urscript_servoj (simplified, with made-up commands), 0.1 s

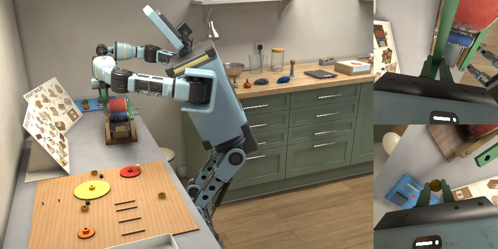R joints 123 40 -93 54 -86 97 -156, 630 -402 1042, 0 0 -100, 18 98 0, 27. L joints 121 0 -87 64 -85 97 -12, 546 -36 1041, 0 1 -100, -97 -25 0, 19. Torso joints 433. Base. Camera 20 1848 1620, 4 -93 -36, -100 -3 -4
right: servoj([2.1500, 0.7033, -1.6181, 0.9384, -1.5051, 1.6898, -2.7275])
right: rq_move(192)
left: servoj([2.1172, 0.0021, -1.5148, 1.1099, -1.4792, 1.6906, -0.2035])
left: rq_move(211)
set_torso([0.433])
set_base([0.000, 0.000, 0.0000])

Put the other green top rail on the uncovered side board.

right: rq_move(253)
left: servoj([2.0808, 0.0197, -1.5337, 1.1445, -1.5010, 1.6559, -0.1906])
left: rq_move(255)
set_base([0.000, 0.000, 0.0002])
